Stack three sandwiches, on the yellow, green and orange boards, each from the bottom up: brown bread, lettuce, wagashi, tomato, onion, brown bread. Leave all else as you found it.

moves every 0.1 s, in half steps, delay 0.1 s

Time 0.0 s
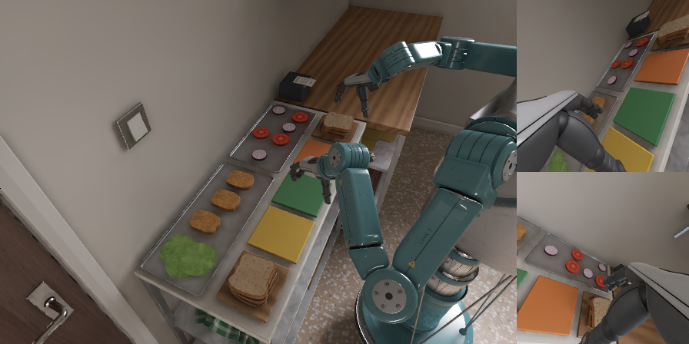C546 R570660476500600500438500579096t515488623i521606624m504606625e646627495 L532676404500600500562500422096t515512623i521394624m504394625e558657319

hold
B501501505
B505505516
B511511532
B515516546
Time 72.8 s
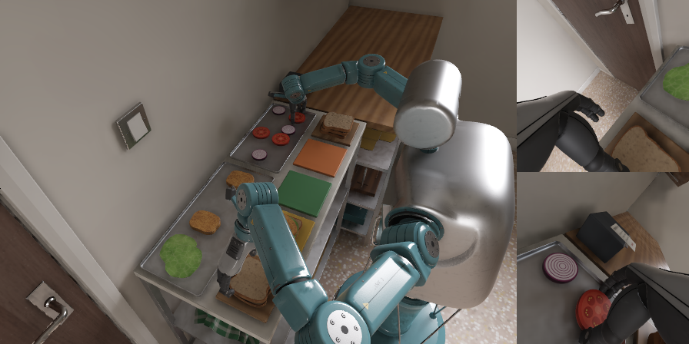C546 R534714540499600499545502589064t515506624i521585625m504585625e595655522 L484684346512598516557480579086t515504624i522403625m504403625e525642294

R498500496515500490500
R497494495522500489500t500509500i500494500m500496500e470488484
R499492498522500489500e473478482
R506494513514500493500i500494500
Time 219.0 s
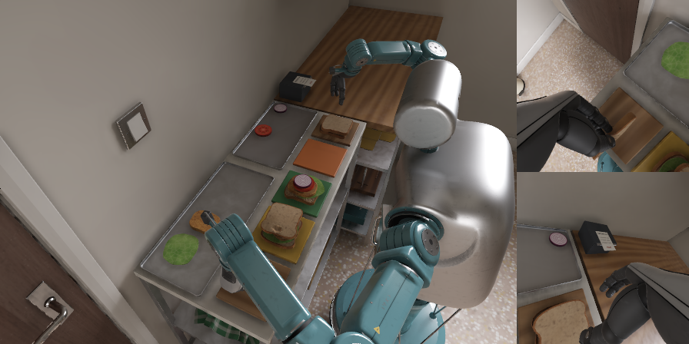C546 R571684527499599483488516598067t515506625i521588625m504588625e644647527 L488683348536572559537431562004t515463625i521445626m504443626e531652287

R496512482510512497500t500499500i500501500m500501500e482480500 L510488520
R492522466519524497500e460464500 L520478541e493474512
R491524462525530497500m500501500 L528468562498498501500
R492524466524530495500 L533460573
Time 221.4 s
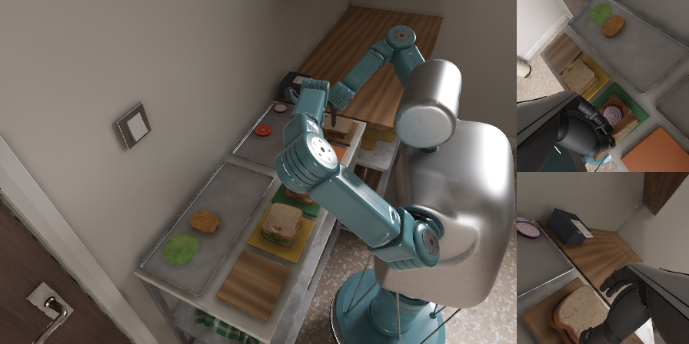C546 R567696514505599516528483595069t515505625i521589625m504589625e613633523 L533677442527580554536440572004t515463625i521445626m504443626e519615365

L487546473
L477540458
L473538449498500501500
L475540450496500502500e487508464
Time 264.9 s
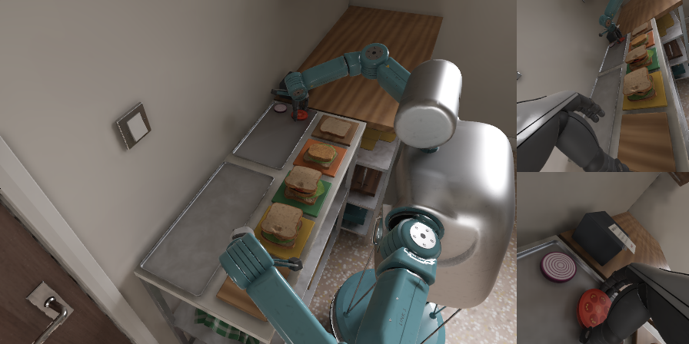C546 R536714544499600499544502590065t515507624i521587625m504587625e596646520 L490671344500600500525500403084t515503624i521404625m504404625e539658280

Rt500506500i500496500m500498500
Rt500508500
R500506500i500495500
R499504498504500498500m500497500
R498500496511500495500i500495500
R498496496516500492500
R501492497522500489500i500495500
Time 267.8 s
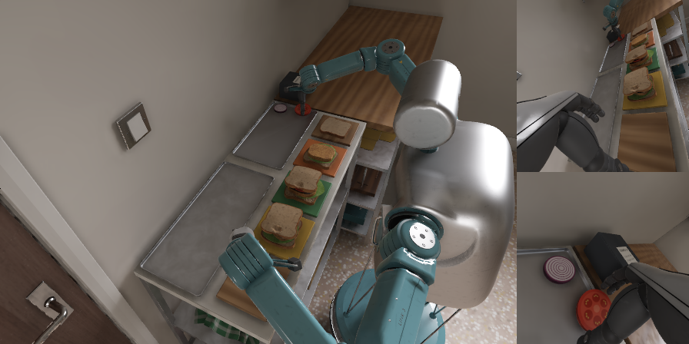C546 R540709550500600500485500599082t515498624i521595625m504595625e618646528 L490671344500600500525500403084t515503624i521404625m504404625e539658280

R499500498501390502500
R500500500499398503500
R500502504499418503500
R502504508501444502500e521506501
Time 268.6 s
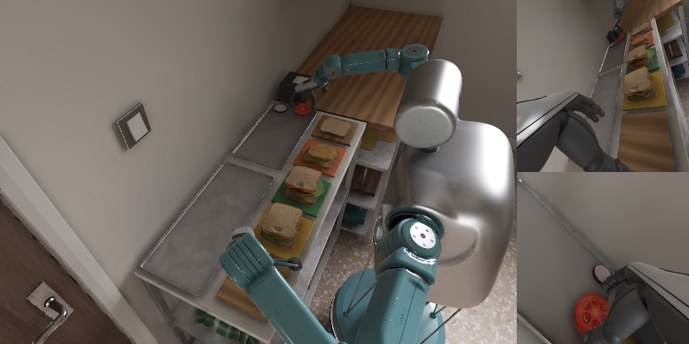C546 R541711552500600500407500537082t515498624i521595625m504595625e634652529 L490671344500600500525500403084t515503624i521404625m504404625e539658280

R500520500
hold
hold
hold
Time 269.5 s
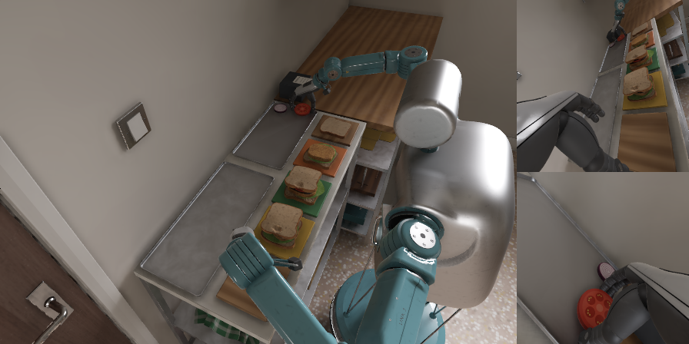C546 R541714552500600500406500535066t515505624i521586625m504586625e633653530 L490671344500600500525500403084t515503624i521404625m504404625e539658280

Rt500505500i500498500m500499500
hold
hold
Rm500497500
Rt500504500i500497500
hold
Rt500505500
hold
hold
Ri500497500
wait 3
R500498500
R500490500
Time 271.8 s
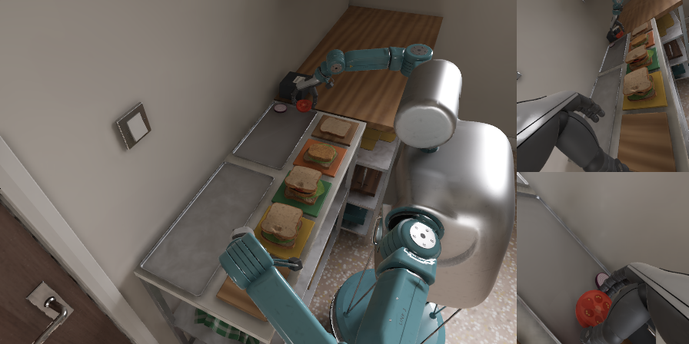C546 R541704547500600500406500535064t515507624i521586625m504586626e636651529 L490671344500600500525500403084t515503624i521404625m504404625e539658280

hold
hold
hold
R501498475500508500500t500505500
R505494446500518500500
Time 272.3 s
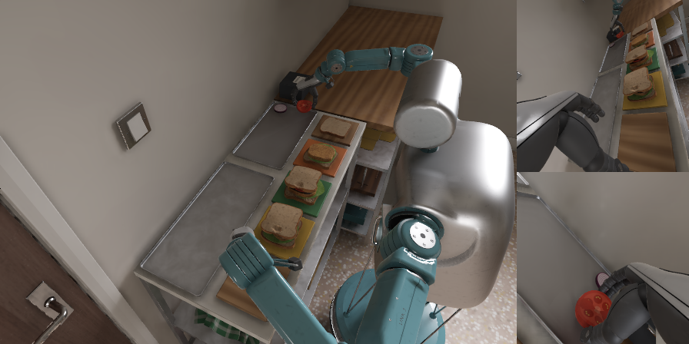C546 R542704546500600500406500535063t515508624i521585625m504586626e637651529 L490671344500600500525500403084t515503624i521404625m504404625e539658280

R510492429500528500500
R510492424500534500500e496482495
R509492427500538500500e486476498
R507492432500540500500i500497500e478478500
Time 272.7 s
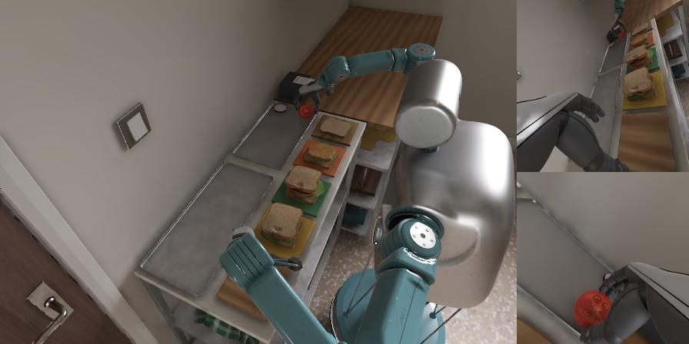C546 R543702532500600501416500554063t515508624i521585625m504586626e636648529 L490671344500600500525500403084t515503624i521404625m504404625e539658280

R510494437497540499500
R509496440497540499500t500505500
R507494441499538498500
R505494442499538498500m500497499
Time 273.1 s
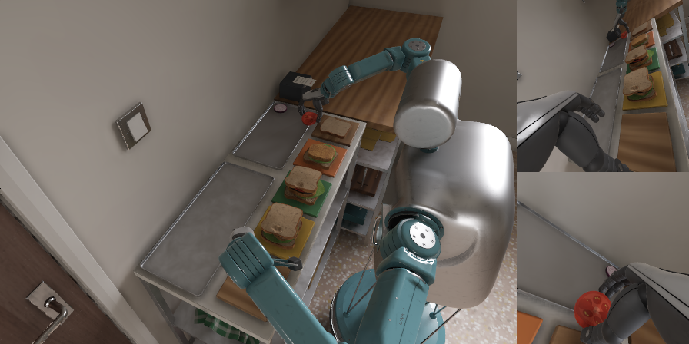C546 R545701519500600500434500575062t515508624i522584625m504586626e628644528 L490671344500600500525500403084t515503624i521404625m504404625e539658280

R506494444500540500500
R508494443500540500500
R508496443499538498500
R508496443499538498500t500505500e432468475
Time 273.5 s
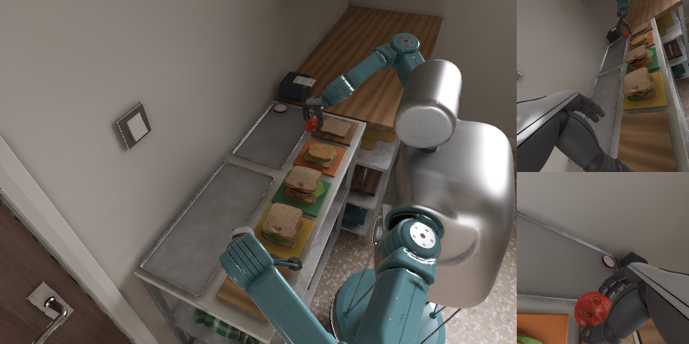C546 R546700506500600500458499591061t515508624i521584625m504585625e614638525 L490671344500600500525500403084t515503624i521404625m504404625e539658280

R509498440499540498500m500498500e430468470
R507496437500540500500
R507496432500538500500e425472456
R508498429500538500500e430460447
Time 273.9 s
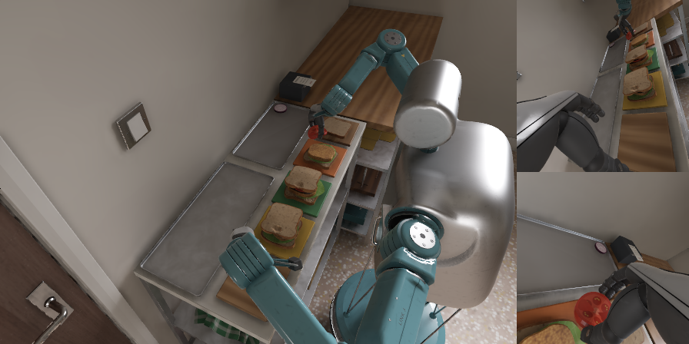C546 R548699494500600500484500599061t515509624i521584625m504585625e599632517 L490671344500600500525500403084t515503624i521404625m504404625e539658280

R510506424500536500500e431460440
R509514427499532498500e435464436
R505526451499520498500e453482454
R503528479
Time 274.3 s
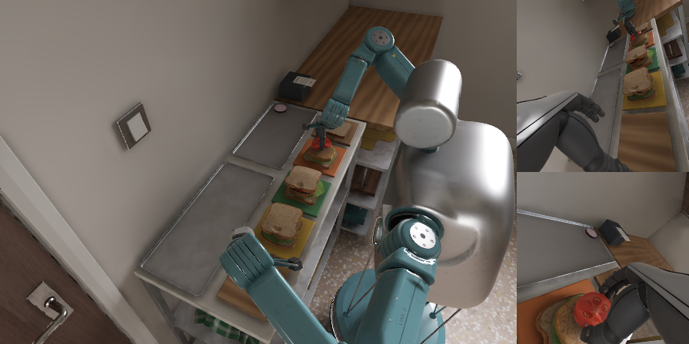C546 R550701479500600501508499600061t515509624i521584625m504585625e586625505 L490671344500600500525500403084t515503624i521404625m504404625e539658280

R502522495498502501500
Rt500504500i500497500m500497500
Rt500498500i499500500m500499500
Rt500498500
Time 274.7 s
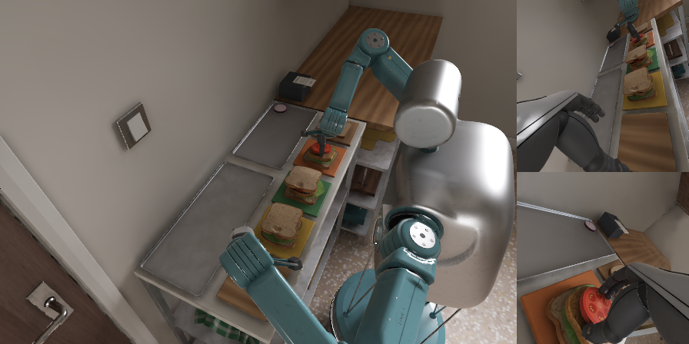C546 R550704477500600501510499599055t515513624i521583625m504583625e585626505 L490671344500600500525500403084t515503624i521404625m504404625e539658280

hold
hold
Ri500499500
R500498500500500500500t500495500i500505500m500504501
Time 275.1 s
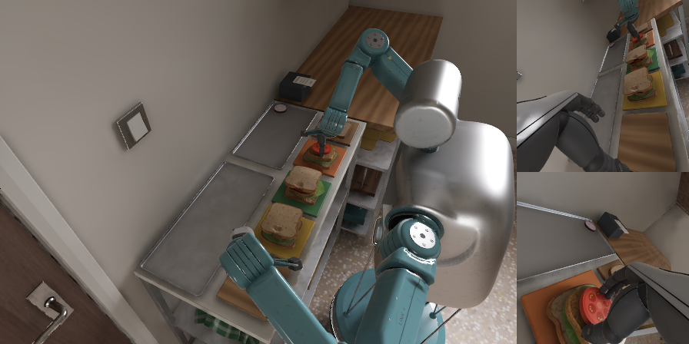C546 R550704477500600501510499599057t515511624i521583625m504584625e585626505 L490671344500600500525500403084t515503624i521404625m504404625e539658280

R500496500m500505501
R500490500i500506500m501505500
R500484500t500498500i500502500
R496474511
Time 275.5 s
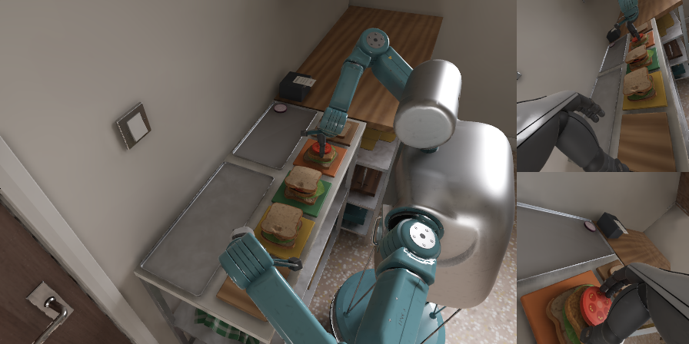C546 R550703477500600501510499599067t515507624i521589625m504588626e586625505 L490671344500600500525500403084t515503624i521404625m504404625e539658280

R488460526i500499500m500499500
R475464550497498499500
R463482576496494500500
R458500592496494500500
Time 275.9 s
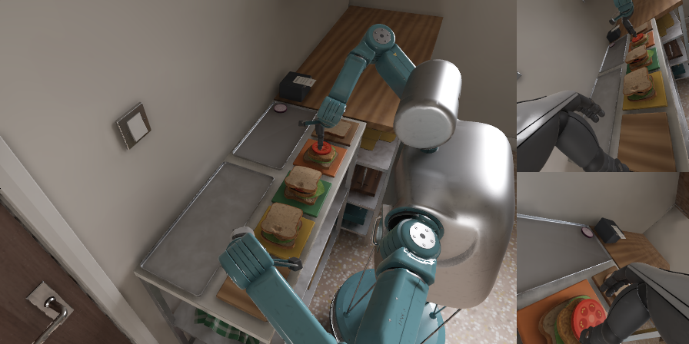C546 R547696484500600499509501600067t515506624i521588625m505588625e592625510 L490671344500600500525500403084t515503624i521404625m504404625e539658280

R456506597496492502500e534520533
R454506598496492502500
R454506598496492502500
R454510598494492501500
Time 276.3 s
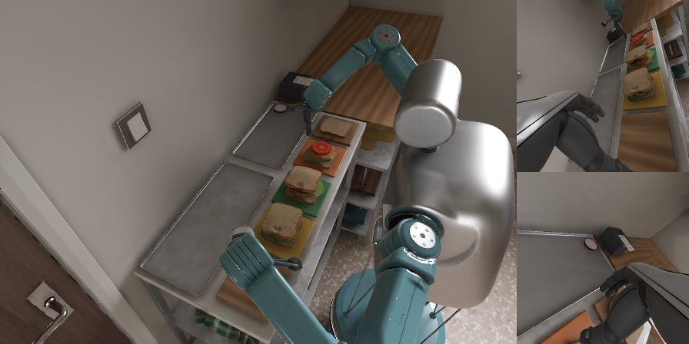C546 R537697504500600496504504600067t515506624i521588625m505588625e598630516 L490671344500600500525500403084t515503624i521404625m504404625e540658280

R454510598494490501500
R454508598496490502500
R454508598496492502500
R454510598496492502500
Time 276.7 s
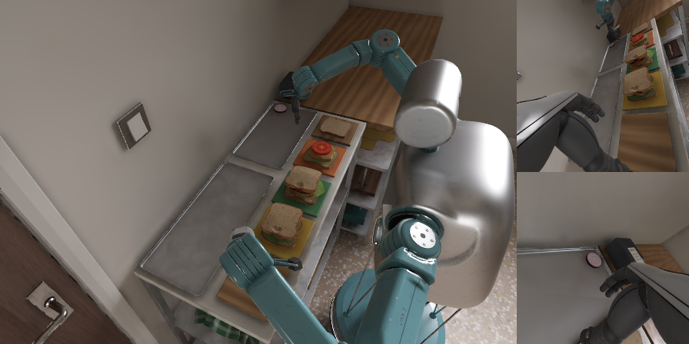C546 R528698524501600491498509600067t515506624i521588625m505588625e599635519 L490671344500600500525500403084t515503624i521404625m504404625e540658280

R453510596496492502500
R456512588496494502500
R461520575
R473520553501498502500
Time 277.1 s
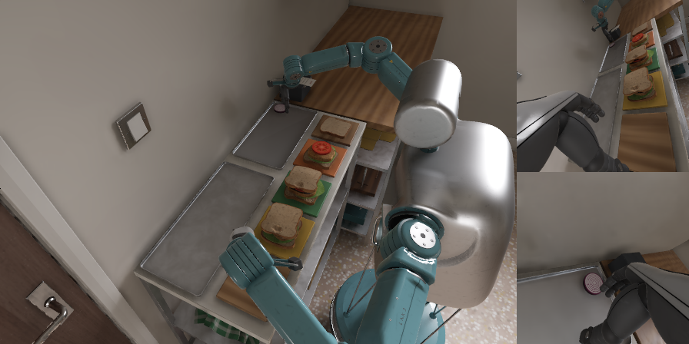C546 R520701543502599487494513599067t515506624i521588625m505588625e593641518 L490671344500600500525500403084t515503624i521404625m504404625e539658280

R487512524
R495504504501498502500
hold
hold
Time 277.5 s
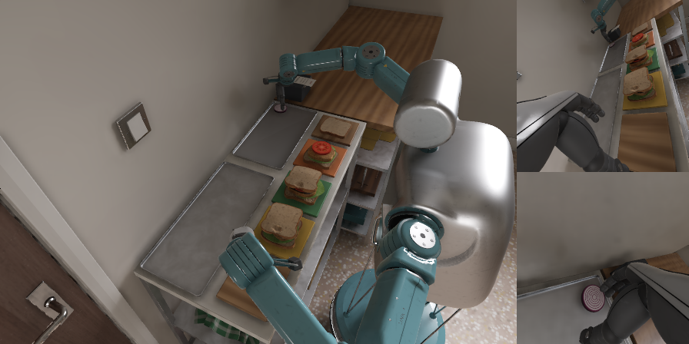C546 R517703548501599488492512599067t515506624i521588625m505588625e591643517 L490671344500600500525500403084t515503624i521404625m504404625e539658280

hold
hold
R500518496
R498536492
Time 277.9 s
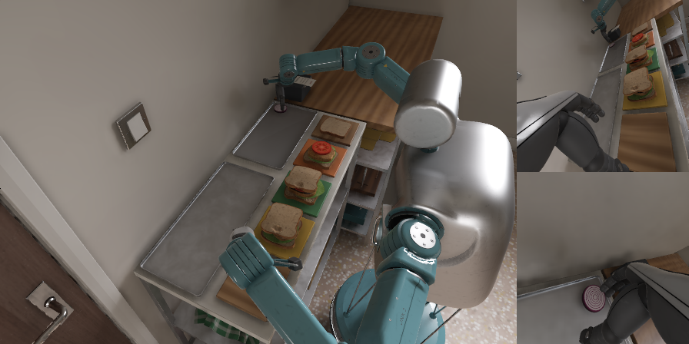C546 R517704548501599488492512599067t515506624i521588625m505588625e591643517 L490671344500600500525500403084t515503624i521404625m504404625e539658280

R499544494e493510499
R499534494
R501518484
R502508472
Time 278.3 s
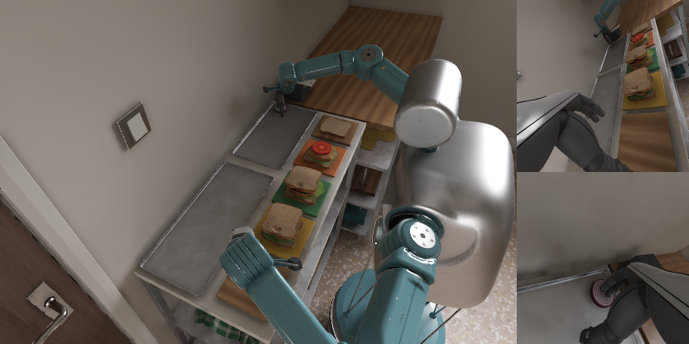C546 R517711546501599488492512599067t515506624i521588625m505588625e590645517 L490671344500600500525500403084t515503624i521404625m504404625e539658280

R503504465
R504502467m499500500
R503496479m499499500
R500490496500500500500
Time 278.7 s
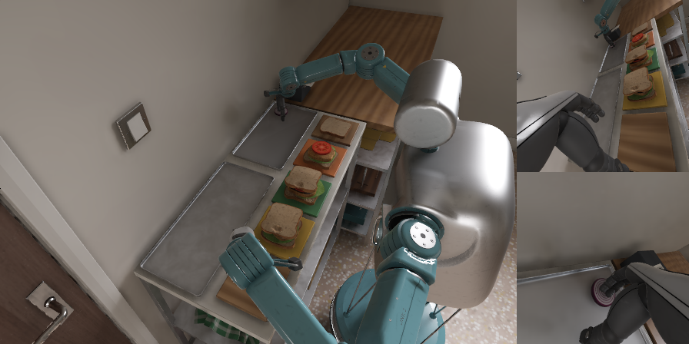C546 R518711540501599489492512599067t515506624i521588625m504588625e591644517 L490671344500600500525500403084t515503624i521404625m504404625e539658280

R498490519507500501500
R497496539514500502500
R497502548516500501500
R498504546516500501500
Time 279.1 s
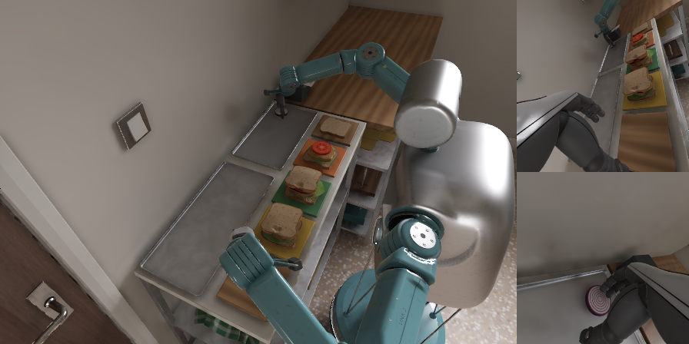C546 R517710547500600496492504600067t515506624i521588625m504588625e591644517 L490671344500600500525500403084t515503624i521404625m504404625e539658280

R499502530
hold
hold
hold
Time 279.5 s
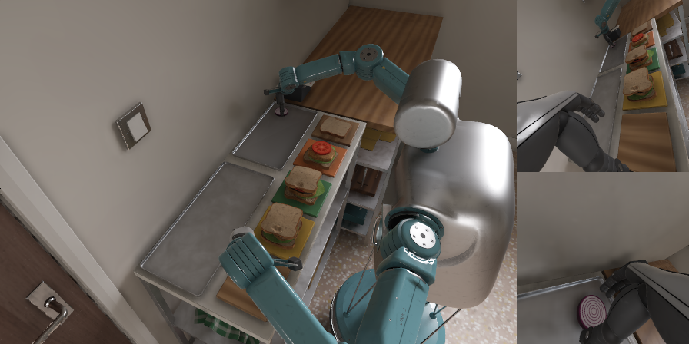C546 R517710551500600500492500600067t515506624i521588625m504588625e590645517 L490671344500600500525500403084t515503624i521404625m504404625e539658280

R501510502
R502518504
R502522504
R501518502
R501512502
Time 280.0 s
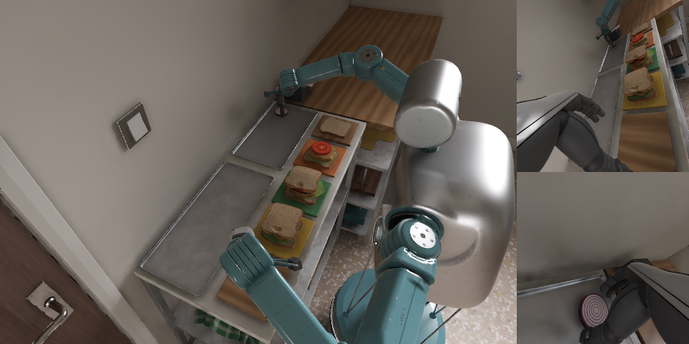C546 R517713551500600500492500600067t515506624i521588625m504588625e590646517 L490671344500600500525500403084t515503624i521404625m504404625e539658280

R500504500
hold
Rm501501500
hold
Rt500506500i500494500m500494500
R500502500t500511500i500489500m500489500
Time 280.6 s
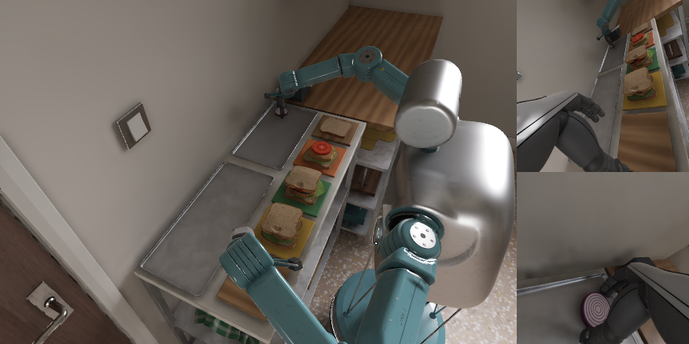C546 R517714551500600501492499600065t515507624i521587625m504587625e590647517 L490671344500600500525500403084t515503624i521404625m504404625e539658280

Rt500503500i500498500m500499500
Rt500505500i500498500m500499500
Rt500505500i500498500m500499500
Rm500498500
Rm500498500
